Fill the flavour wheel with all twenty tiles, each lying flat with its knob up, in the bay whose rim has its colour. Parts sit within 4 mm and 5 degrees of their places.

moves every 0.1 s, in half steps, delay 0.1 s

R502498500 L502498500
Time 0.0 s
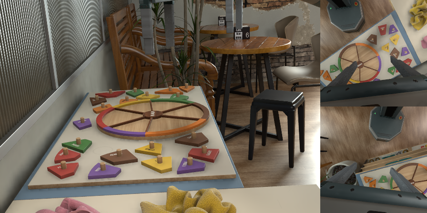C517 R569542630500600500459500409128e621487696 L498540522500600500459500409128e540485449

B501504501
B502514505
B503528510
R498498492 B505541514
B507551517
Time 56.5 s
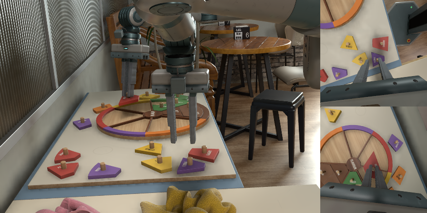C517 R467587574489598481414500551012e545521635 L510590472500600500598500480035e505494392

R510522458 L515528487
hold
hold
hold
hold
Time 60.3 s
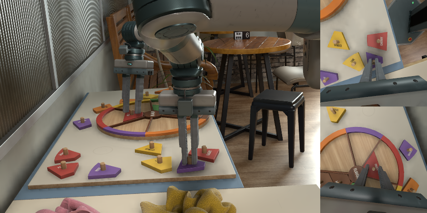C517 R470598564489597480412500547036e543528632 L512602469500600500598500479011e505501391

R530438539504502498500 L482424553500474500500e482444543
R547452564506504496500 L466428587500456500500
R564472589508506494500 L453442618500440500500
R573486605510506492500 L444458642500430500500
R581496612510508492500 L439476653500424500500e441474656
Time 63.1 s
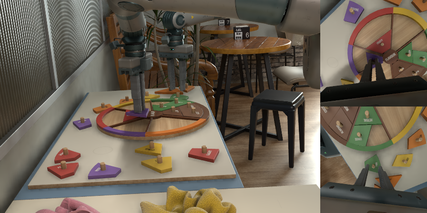C517 R511596624500600500419500558036e585519665 L478592549500600500547500588011e488496469

hold
hold
hold
R502508498 L502512498
R502516498 L502524500
R502524498 L502534500
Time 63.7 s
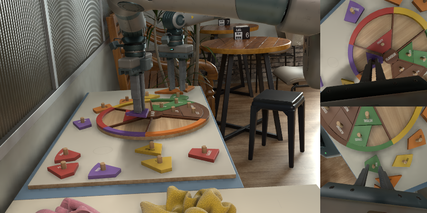C517 R511596623500600500419500558036e585519665 L478592548500600500547500588011e488496468

R500526498 L502532500
R500522498 L504526502
R500518498 L504520504
R502512498 L506514504
R502508498 L506508504
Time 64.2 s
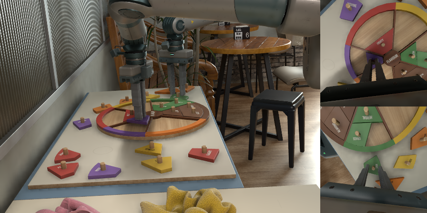C517 R511601623500600500419501558036e585521665 L479598549500600500547500588011e488500470

R502504498 L504504502
hold
hold
hold
R500498498500500502464 L502500498500500500524
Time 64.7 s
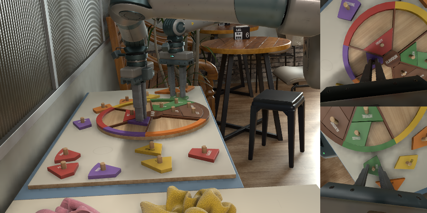C517 R511602623500600500419500558036e585522665 L479599550500600500547500588011e488501471

hold
hold
hold
R502496498 L500496498
R502494498 L500492498
R502480498502502500500 L502478496
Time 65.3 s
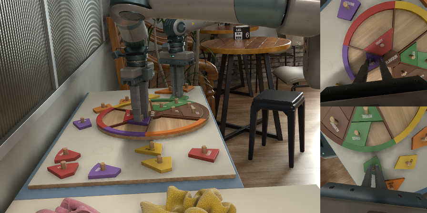C517 R511602623499600499419500558012e585522665 L479599550500600500547500588035e488501471

R500456496500506500500 L502454492
R495434488500518500500 L505436478
R489422479500538500500 L508432456
R479428467500564500500 L513446431
R474442455500588498500 L518468407500502500500
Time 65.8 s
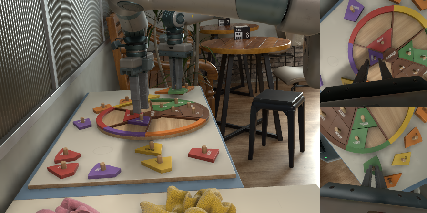C517 R510593622499600500426500568012e584519665 L480590546500600500547500588035e488495467

R466460446500604498500 L521484391
R464478442500612500500e441490469 L523494381500504500500e501482394
R462488442500616500500 L523498379e505484390
R464494442502618502500 L525498377e509488388
R464496442500614502500 L525502377500502498500e513494388
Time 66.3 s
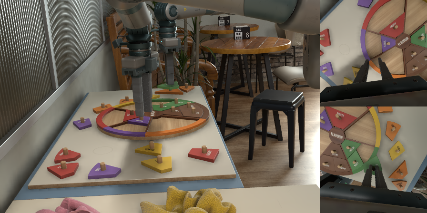C517 R503587612500600500489500599012e575516660 L483588525499600500548500588035e488490447

R462498442500608502500 L525510377
R464502444500592500500 L523518385500502498500
R470512453500572500500 L520526399498502500500
R478520463500550500500 L515532421
R485526475500530502500 L512534446
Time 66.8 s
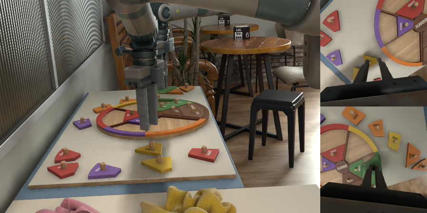C517 R496587601500600500551500586012e565516654 L488591503500600501550500587035e491490425

R493524486500516502500 L507528468
hold
R500508496500504500500
hold
hold
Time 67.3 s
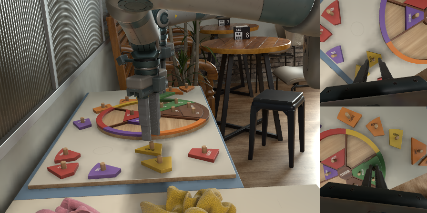C517 R495591599499600500560500580012e562519652 L489595497500600500550500587035e492493420

hold
hold
hold
R502498502 L502500500
L502500502
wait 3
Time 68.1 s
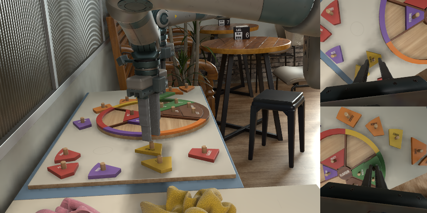C517 R495592599499600500560500580012e562519652 L489595498500600500550500587035e492493420

hold
R502512498 L502508498502502500500
R500524498500500498500 L502518498
R500532498 L502526498
R500532498 L500528498
R502526498 L500524500
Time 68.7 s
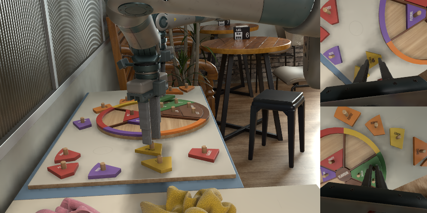C517 R495595599500600500560500580012e561520651 L489598498500600500550500586035e492495420

R502520500 L502520500
R502512500 L502514500
R502508500
hold
R502502498
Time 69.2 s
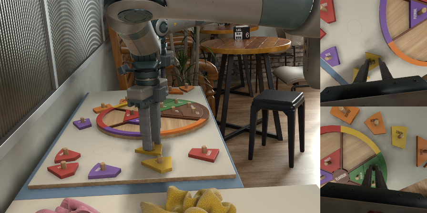C517 R495599599500600500560499580012e561523651 L489602498500600500550500586035e491498420

L502500498
hold
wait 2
R502500500500500500524 L502498500500500500465
hold
hold
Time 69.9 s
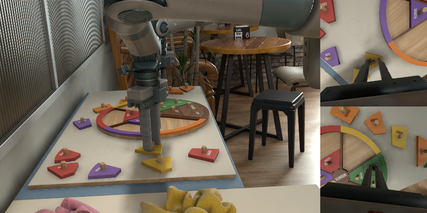C517 R495599599500600500560500580027e561523651 L489602497500600501550500586017e491498420

hold
hold
R502494498 L502496500
R502488500 L502490500
R502466502 L500468504500504500500e502480506
R504444506 L499444512500510500500e504466508
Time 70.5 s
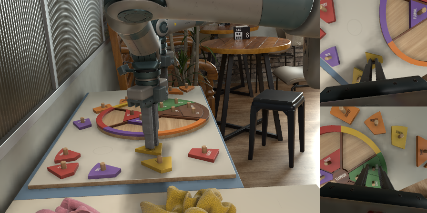C517 R495599599500600500560500580036e561523651 L489601498500600500550500586011e491498420

R505434520 L497428534500528500500e501458528
R510438536 L495426560500548500500e496460552
R514458557 L492436594500572500500
R515476573500498500500 L489452618500592500500
R516490583 L486470634500604500500
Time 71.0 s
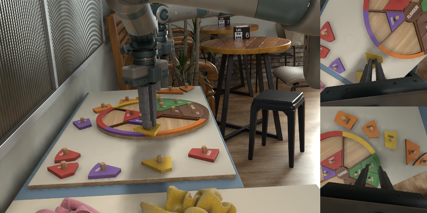C517 R496588605500600500560500580036e565518654 L487589508500600500572500569011e491490426

R518496585e545494528 L486484640500610500500e482512587
R518498585 L486494642500612500500e486524636
R518498585 L486498642500614500500e492528638
R518496585500498500500 L486498644500614502500
R518498585 L486500642502614500500
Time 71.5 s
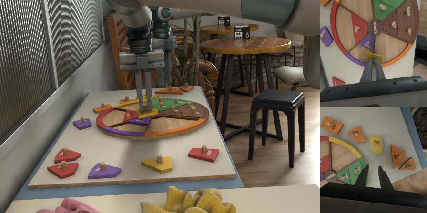C517 R499588622500600500559500581036e574516660 L484586535501600499600499501011e487492452

R518498585 L486498642502612500500
R518498583 L486500640502612500500
R518504585 L486498640504606502500
R518512583 L486500638504598502500
R517522575 L487508624502578502500
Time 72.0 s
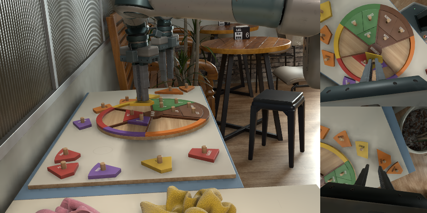C517 R502588639500600500559500581036e583516664 L481587564502600499573498432011e490500478

R515528561 L489516604502560502500
R512532543 L491526572502538502500
R507530526 L494528544502522502500
R503522512 L497522520
hold
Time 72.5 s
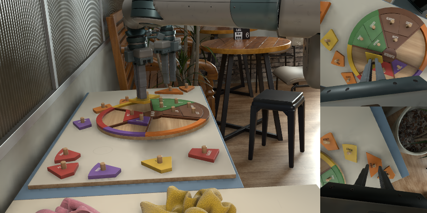C517 R504594650500600500559500581036e588519666 L479591581501600499546499411011e496508498

R502502500500498500500
R502498498
L500498498
hold
hold
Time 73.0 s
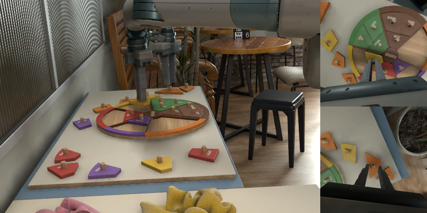C517 R504595650500600500558500582036e588520666 L478592582501600500546499411011e497509499

hold
hold
L502498496
R500496496 L502496494
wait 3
L502498498
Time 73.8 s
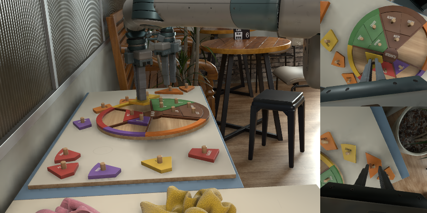C517 R504595650500600500558500582036e588520666 L478592581501600500546499411011e496509499

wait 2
R502508496 L502512498
R502518496502502502500 L502524498502502502500
R504526498 L502534498
R502526498 L502532496
R502522498 L502526494
R502518498500500500500 L504518490500500500500
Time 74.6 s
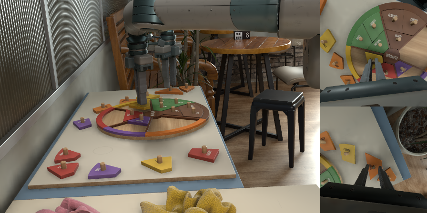C517 R504599650500600500558500581036e588521666 L479596582500600500545500411011e496512499

R502512498 L506514490
R502508498 L506508490
hold
hold
hold
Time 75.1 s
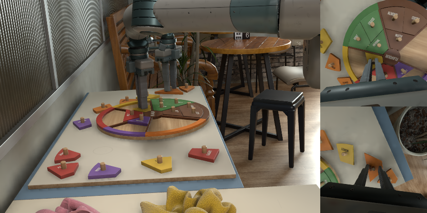C517 R505602650500600500558500581036e588522666 L479599580500600500545500411011e496513498

hold
R500498498500500500464 L502502498500500500524
hold
hold
hold
hold
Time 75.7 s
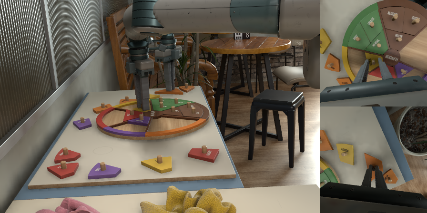C517 R504602650500600500558500581011e588523666 L479600580500600500545500411035e496513498

hold
R502496498 L500494498
R502494498 L502492498
R502480494 L502476496
R500454490500498500500 L506454490502502500500
R499432470500492500500e490470498 L513436471502504498500e487458469
R497420440500484500500 L527434443502506496500e477450437
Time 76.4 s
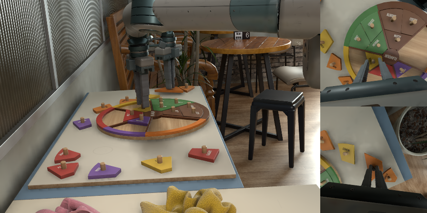C517 R504599649500600500558500581011e588522666 L480596580500600500545500411035e496512498

R494428404500476500500 L540446408502510494500
R492442368500468500500 L555468376502514492500
R489462345500462498500 L567484353502518490500
R489478331500458498500 L573494341505518488500
R490488327500456500500e414494456 L577498335503520486500
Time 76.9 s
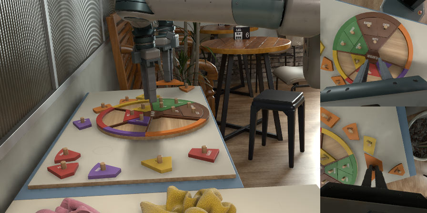C517 R503587628500600500542500591011e582516664 L488588560504600502537501407035e489503478

R490494327500456500500 L577498333503520486500e485496343
R490496327498456500500 L579498335503520486500
R490498327498458500500 L577498335503520486500
R490498327498458500500 L577500333501520486500
R490498325500456500500 L577500333501520486500
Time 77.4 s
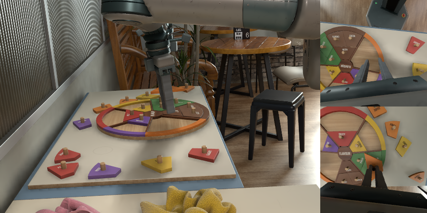C517 R500586595500600500513500599011e564515654 L503588528512599504524501403035e486501446

R490498325500458500500 L577504333501518486500e529514345
R490498325500460500500 L579508335501518488500e539512350
R491502337498466500500 L575516345499514488500
R492512358498474500500 L566524365498512490500
R495520390498482502500 L551530394
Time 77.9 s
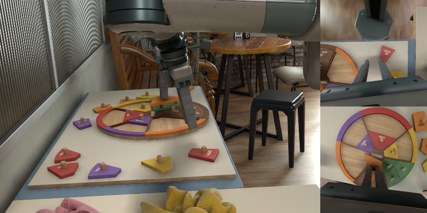C517 R498587561500600501486499599011e544516635 L517589497519598504513501401035e492503415

R495528426 L535534429498506496500
R500526458498494502500 L522528459
L513518483
hold
hold
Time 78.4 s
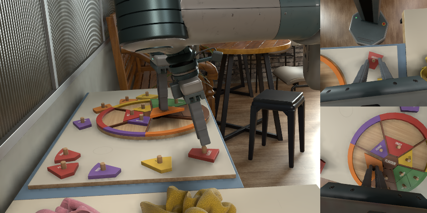C517 R497591548500600500480500598011e536520624 L523595485522598503510500400035e497508402

R502498500
hold
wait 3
R502498504 L502498504
R504500506
hold
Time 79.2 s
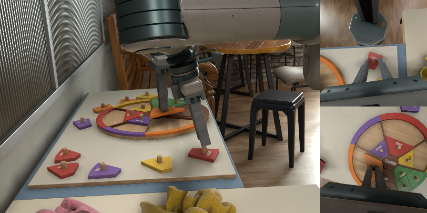C517 R497591548500600500480500598011e536520624 L523595485522598502510500400035e497509402

hold
R502498500
hold
hold
R500510500 L504508502
R500524500 L506518502500500498500
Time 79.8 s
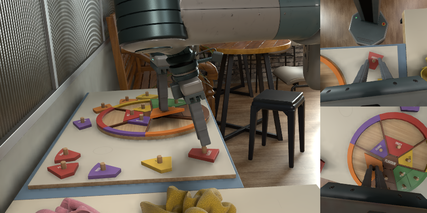C517 R497592549500600500480500598011e536520624 L523595485522598502510500400035e497509402

R500532500 L506526500
R500532500 L504526500
R500526502 L502524500
R500520506e500508498 L502520500
R500514508 L502514500
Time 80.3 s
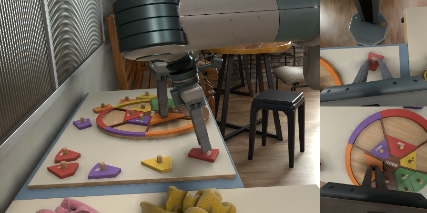C517 R497597549500600500480500598011e536523624 L524599485523597502510500400035e497512403

R500508508 L502508500
hold
R502502502
L502500502
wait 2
R502500500500500500524 L502498500500500500465
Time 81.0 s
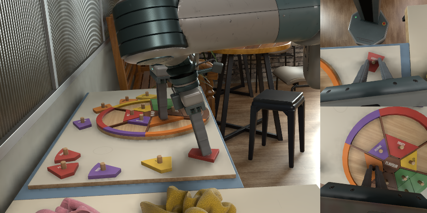C517 R496599550500600500480500598011e537524624 L524602485523597502510500400035e497513403

hold
hold
hold
R502496500 L502496502
R502492500 L502494502
R502478504 L500480504
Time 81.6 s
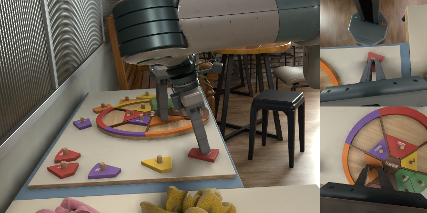C517 R496599550500600500480500598035e537524624 L524602485523597502510500400012e497513403

R500454506 L498456508500498502500e500470504
R493438520 L485436521500496502500e495456516
R482434539500498500500 L466424545500494500500
R469446567500496500500 L441430573498490500500
R458468590500494500500 L415446604500486500500
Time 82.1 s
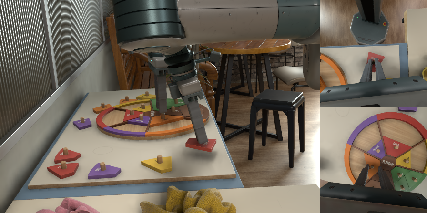C517 R495591552500600500479500598035e537519626 L521593488522597503512500401012e496507404

R449486608 L400466624500484500500e461484608
R447494616500494500500 L392480633500482500500e463488616
R445496618500494500500 L390490635500482502500
R445498620500494500500 L388496635502482502500
R443498620502494500500 L388498635502482502500
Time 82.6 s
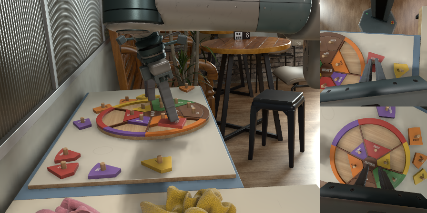C517 R485588572500600500476500597035e543517634 L502587510523597504522499402012e489503424

R443498620502494502500 L388500635502482502500
R443498618502494502500 L388500635502480504500e488516640
R445498618500494502500 L388500635502480504500e496514646
R445500618500494502500 L388498633502482504500
R447508614502494500500 L390500629502484504500
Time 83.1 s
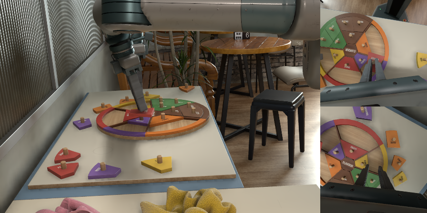C517 R473588595501600500472501596035e547517638 L480586537523597507534499406012e485506451

R449516606 L397502622500486504500
R456524592502496500500 L409510606500488504500
R465530577 L426516587
R476532553 L449526558502494504500
R485528531 L469526533
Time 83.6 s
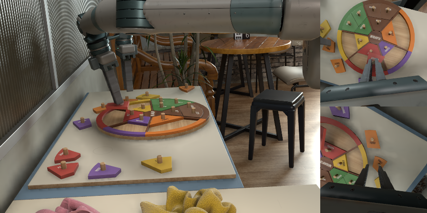C517 R463591616501600499469501595035e546519637 L460587560522597509542499409012e489511481

R493518512 L485520511
R498508502 L494510502
hold
hold
hold
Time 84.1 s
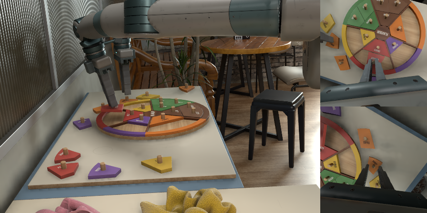C517 R461595620501600500468500595035e545521636 L456591565520597510544500410012e492515489

hold
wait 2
R502496494 L502496494
hold
L502496492
L502498494
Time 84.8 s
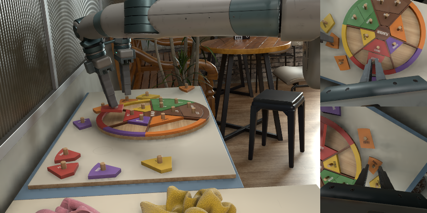C517 R461595620501600500468500595035e545521636 L456591565520597510544500410012e492515489

hold
hold
R502508498500500502500 L504512498
R502518498 L506524498500500498500
R502526498 L506534498
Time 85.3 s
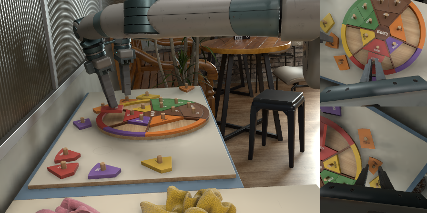C517 R461596619500600500468500595035e545521636 L456592565520597510544500410012e492515489

R500526498 L504532498
R500522498 L504526498
R500518498 L504518496
R502512498 L504514496
R502508498
